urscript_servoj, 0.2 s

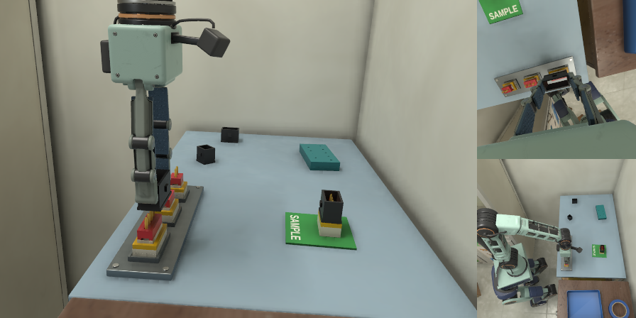R joints 14 2 1 127 0 50 10, 365 -71 111, 1 0 -100, -38 -93 -1, 56. Torso joints 235. Base. Camera 306 -566 301, 31 90 -32, 95 -31 4
servoj([0.2375, 0.0414, 0.0251, 2.2240, 0.0058, 0.8663, 0.1734])
rq_move(151)
set_torso([0.235])
set_base([0.000, 0.000, 0.0000])

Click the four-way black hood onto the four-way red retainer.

servoj([0.2436, 0.0349, 0.0186, 2.2482, -0.0010, 0.8539, 0.1495])
rq_move(169)
